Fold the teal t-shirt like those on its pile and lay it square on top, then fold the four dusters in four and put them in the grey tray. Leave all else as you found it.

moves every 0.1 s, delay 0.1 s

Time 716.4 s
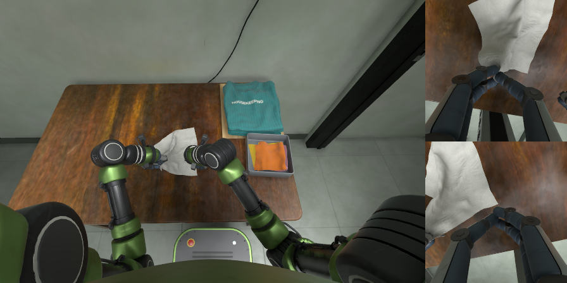C560 R488677331494598520596511476000t500495645i512504646m488504647e557655252 L449677331506598520596489525000t500507645i512495647m488496647e451654238 E500560

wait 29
R499502500500499500500 L498502499
R497506502499497499500t500498500i500502500m500502500 L495505500499501500500
R494511504497496499500t500487501i500512501m500512501 L490510500499502501500
R491514505496494498500t500481500i500516500m500516500 L487514501498502501500
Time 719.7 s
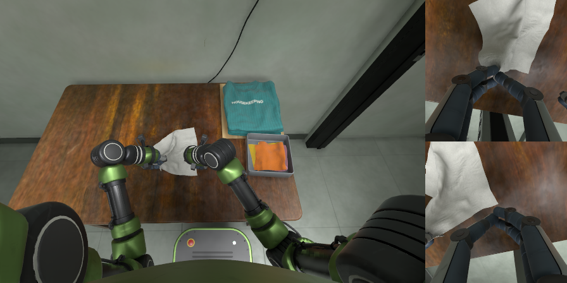C560 R487679332494598519597510478000t500493645i512506646m488507647e556655253 L447679331506598519597490524000t500507645i512495647m488496647e451654239 E500560

R489517505495493498500t500478500i500522500m500521500 L485517501497503501500
R489518505496493498500i500516500 L485518501497503501500
R489519505496493498500t500492500m500510500 L486519501497503501500
R489520505496493498500 L486519501497503502500
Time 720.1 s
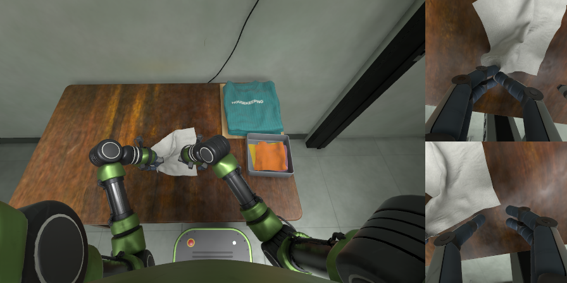C560 R484684333496599514598507484036t500472645i512526647m488525647e554655256 L443684331506598516597491521000t500507645i512495647m488496647e451655240 E500560

R489520504495493498500 L487520502497503502500
R489521504495493498500 L488520502497504501500
R490521504495493498500 L489521502497504501500
R490521503496493498500 L489521502497504501500
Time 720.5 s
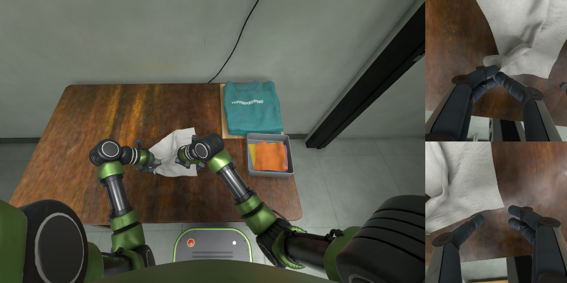C560 R480691335497600508600503492040t500471645i512528647m488528647e550654261 L438691332505599512598493518000t500507645i512495647m488496647e450655244 E500560

R490521503496493498500 L490522501497504501500
R490521502496493498500 L491523501497503501500
R491520502496494498500 L492522501497503501500
R492520501496494498500 L493521501498503501500
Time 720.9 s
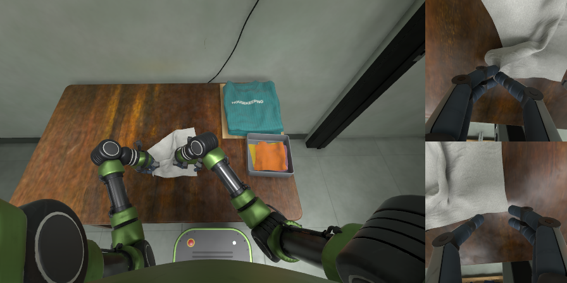C560 R477697336499600504600501498040t500471645i512528647m488528647e547653264 L436697333504599509599494514000t500507645i512495647m488496647e450655246 E500560

R493517501497495499500 L495518501498503501500
R494513500498496499500 L496515500498503501500
R497508500 L498509500
hold
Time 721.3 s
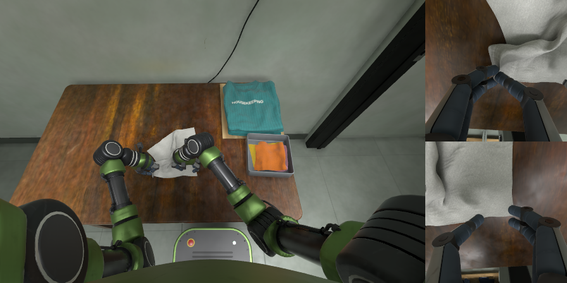C560 R475703336501600500600499504040t500471645i512528647m488528647e544652268 L434704333504600506599496511000t500507645i512495647m488496647e449655248 E500560

hold
hold
hold
R500503499
R500507499
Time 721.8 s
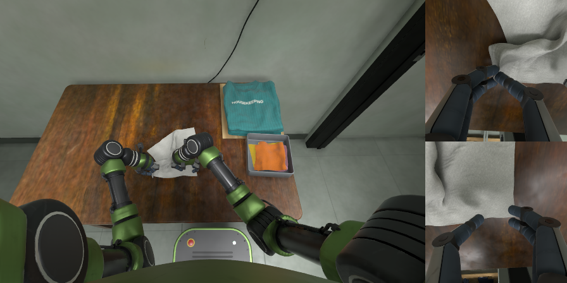C560 R474704336501600500600499504040t500471645i512528647m488528647e544652268 L433704333504600506599496511000t500507645i512495647m488496647e448655249 E500560

R500512498
R501515498
R501515498
R501514498
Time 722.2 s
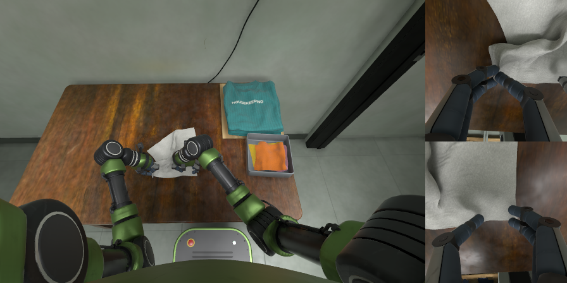C560 R474708336501600500600499504040t500471645i512528647m488528647e544652268 L434704333504600506599496511000t500507645i512495647m488496647e448655249 E500560

hold
hold
hold
hold
R499501499t500505500i500495500m500495500
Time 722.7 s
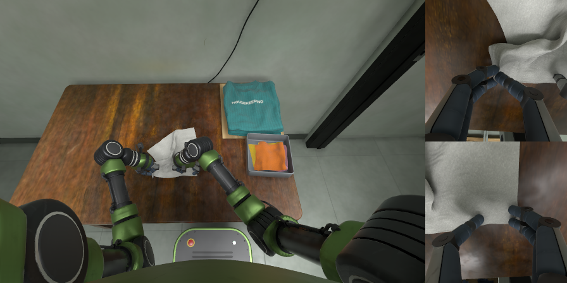C560 R474710336501600500600499504040t500471645i512528647m488528647e544652268 L433704333504600506599496511000t500507645i512495647m488496647e448655249 E500560

R498501499
R497501499t500505500i500495500m500495500
R497501499t500505500i500495500m500495500
R497501499t500505500i500495500m500495500
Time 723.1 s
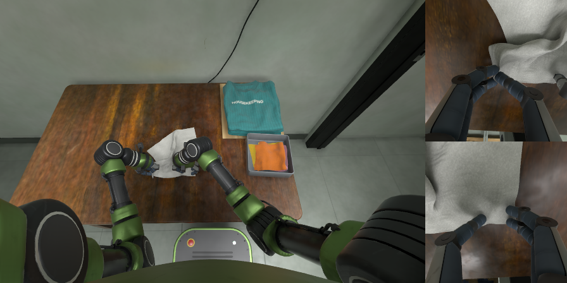C560 R473710336501600500600499504031t500475645i512524647m488523647e544652268 L433704333504600506599496511000t500507645i512495647m488496647e448655249 E500560

R496501499t500505500i500495500m500495500
R496501499t500505500i500495500m500495500
R496501499t500505500i500495500m500495500
R497501499t500505500i500495500m500495500
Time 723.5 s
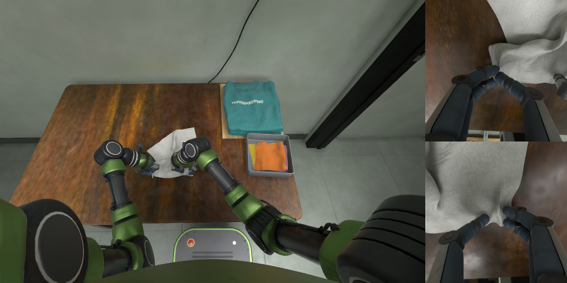C560 R472710336501600500600499504019t500482645i512517647m488517647e543652269 L433704333504600506599496511000t500507645i512495647m488496647e448655249 E500560

R497501499t500505500i500495500m500495500
R497501499t500505500i500495500m500495500
R497501499t500505500i500495500m500495500
R496501499t500505500i500495500m500495500
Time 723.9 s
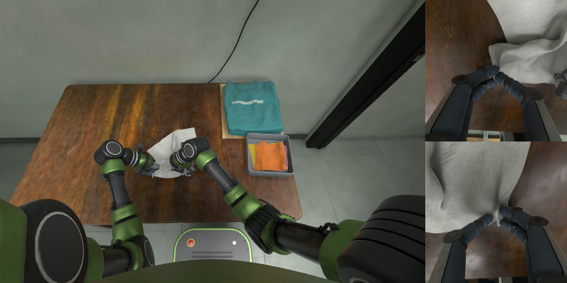C560 R471710336501600500600499504009t500486645i512513646m488512646e543652269 L434704333504600506599496511000t500507645i512495647m488496647e448655249 E500560

R497501499t500505500i500495500m500495500
R498501499t500505500i500495500m500495500
Rt500505500i500495500m500495500
Rt500505500i500495500m500495500
